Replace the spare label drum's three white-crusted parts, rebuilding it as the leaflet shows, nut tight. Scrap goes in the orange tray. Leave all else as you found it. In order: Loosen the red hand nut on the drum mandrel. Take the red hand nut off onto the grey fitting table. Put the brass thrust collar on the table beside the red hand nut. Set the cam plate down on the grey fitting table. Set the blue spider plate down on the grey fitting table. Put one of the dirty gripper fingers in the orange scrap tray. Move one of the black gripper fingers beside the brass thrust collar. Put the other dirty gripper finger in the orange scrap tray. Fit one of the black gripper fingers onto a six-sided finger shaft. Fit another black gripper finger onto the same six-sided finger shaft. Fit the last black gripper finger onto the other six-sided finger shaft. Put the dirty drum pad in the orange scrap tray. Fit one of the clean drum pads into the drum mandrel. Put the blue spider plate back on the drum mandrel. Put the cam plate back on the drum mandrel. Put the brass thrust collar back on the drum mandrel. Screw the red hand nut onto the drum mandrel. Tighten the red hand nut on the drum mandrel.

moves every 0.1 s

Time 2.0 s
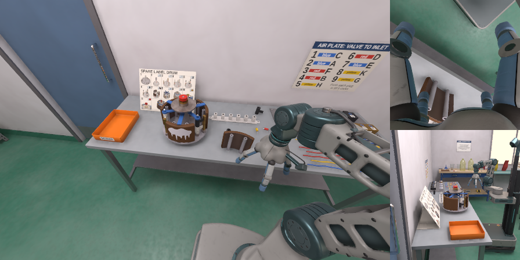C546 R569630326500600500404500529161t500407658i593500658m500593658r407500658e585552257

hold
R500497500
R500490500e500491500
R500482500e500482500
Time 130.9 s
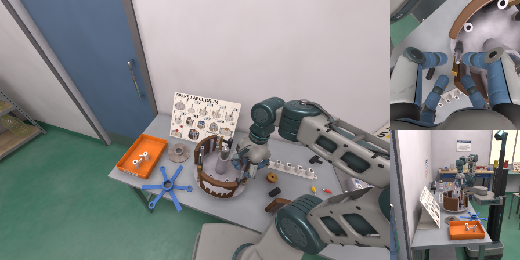C546 R552626323499600492516508598042t500469658i531500658m500530657r470500658e584552264

R520494500498505506500
R531503500498506509500
R541513499497507513500
R546522498496507515500
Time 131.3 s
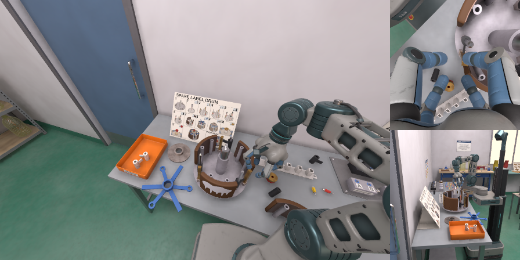C546 R566629322484598489523515596042t500469658i531500658m500530657r470500658e584551262

R548527499496507515500
R547529499496507514500
R546530499496507514500
R545531499496506514500
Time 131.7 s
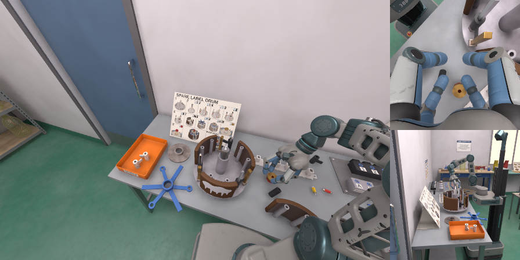C546 R585641322461591486528526592042t500469658i531500658m500530657r470500658e592552270

R545533499496506512500
R543533499496506509500e543521524
R539532499496506505500
R534530498497505500500
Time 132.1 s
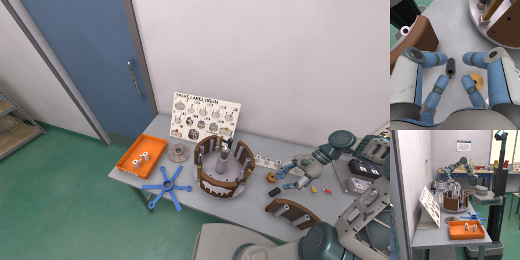C546 R603655321448584485532536588042t500469658i531500658m500530657r470500658e610560281

R524524500497505498500
R514517500498504498500
R506509501499502498500
hold
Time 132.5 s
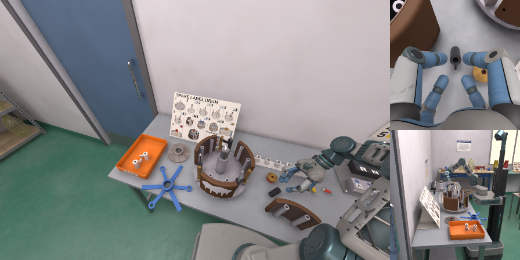C546 R608662321449584485536538585042t500469658i531500658m500530657r470500658e616564284

hold
hold
R496506499
R493512498
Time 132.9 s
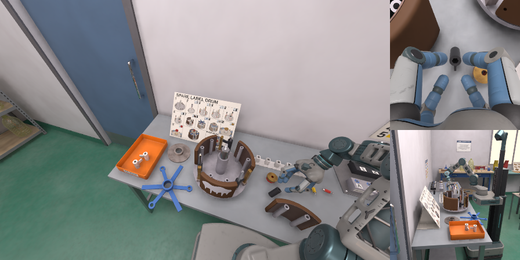C546 R607663320449585485536537585042t500469658i531500658m500530657r470500658e615564284

R490516497499500500500
R489518496
R490518497
R491515498t500506500i494500500m500494500r506500500
